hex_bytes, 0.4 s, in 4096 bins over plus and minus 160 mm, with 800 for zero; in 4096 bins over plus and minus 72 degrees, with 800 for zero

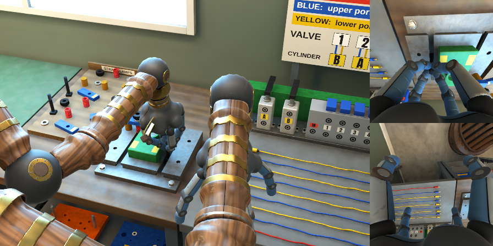R 71 730 659, 0 100 0, -34 0 94, 195, tips 0 -110 179, 109 0 179, 0 109 179, -109 0 179. L -79 865 1025, 7 99 16, -91 12 -40, 4, tips 0 12 178, 12 0 178, 0 -12 179, -12 0 179. Base. Camera 952, -2 61 79, 100 3 0

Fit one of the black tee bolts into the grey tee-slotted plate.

80080080080080080000080080080080080080080080080080080080060E62C87B800800800FFF800800800800800800800800800800800800800800800
